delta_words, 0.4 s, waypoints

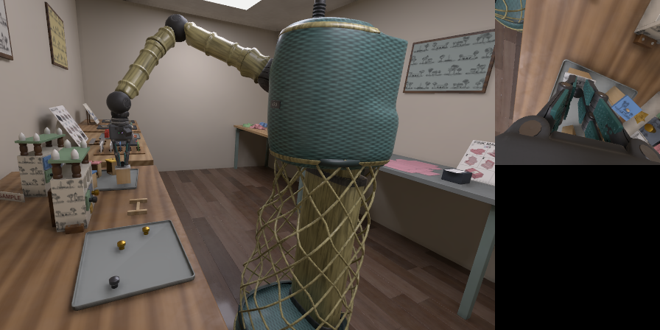R -501 273 1031, 0 100 0, -88 0 -47, 15. Base. Camera 394, 2 25 97, 100 -6 0

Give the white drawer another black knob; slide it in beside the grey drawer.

R right 33 up 56 near 47 tipnear 3 cw 23 tipright 3 close 15 B500500500
